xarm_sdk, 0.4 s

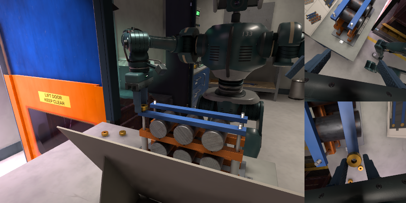R 545 -213 203, 0 0 -100, 100 8 0, 36. L 384 227 304, 17 -53 -83, -95 -31 0, 110. Base. Camera 1044 106 417, -83 -46 -31, -48 88 -2
right.set_servo_cartesian([545.2, -213.3, 203.2, -179.9, 0.0, 94.8])
right.set_gripper_position(282)
left.set_servo_cartesian([384.0, 227.5, 304.2, -180.0, -33.6, -71.9])
left.set_gripper_position(850)
base.move(0.0, 0.0, 0.0)

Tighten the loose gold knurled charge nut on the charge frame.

right.set_servo_cartesian([544.4, -209.2, 202.5, -179.6, 0.0, 94.8])
right.set_gripper_position(0)
left.set_servo_cartesian([384.1, 227.4, 304.3, -180.0, -33.6, -71.9])
base.move(0.0, -0.1, 0.0)
